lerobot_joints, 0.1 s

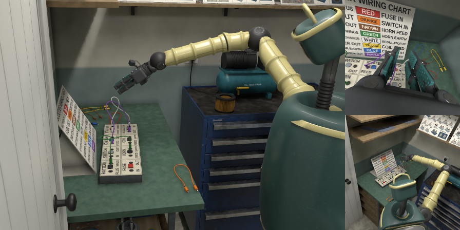R joints 130 43 45 93 -82 -23 25, 960 -234 268, 72 34 -60, 42 -91 -1, 26. Torso joints 594. Base. Camera 31 1132 813, 39 -84 -38, -90 -44 4
{"j1.pos": 130.0, "j2.pos": 42.6, "j3.pos": 44.5, "j4.pos": 93.3, "j5.pos": -82.0, "j6.pos": -22.9, "j7.pos": 25.4, "grip.pos": 23, "t1.pos": 594.0, "forward.pos": 0.0, "left.pos": 0.0, "turn_left.pos": 0.0}

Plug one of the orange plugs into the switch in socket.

{"j1.pos": 137.1, "j2.pos": 39.3, "j3.pos": 38.5, "j4.pos": 100.8, "j5.pos": -90.9, "j6.pos": -26.8, "j7.pos": 45.0, "grip.pos": 23, "t1.pos": 594.4, "forward.pos": 0.1, "left.pos": 0.0, "turn_left.pos": 0.0}
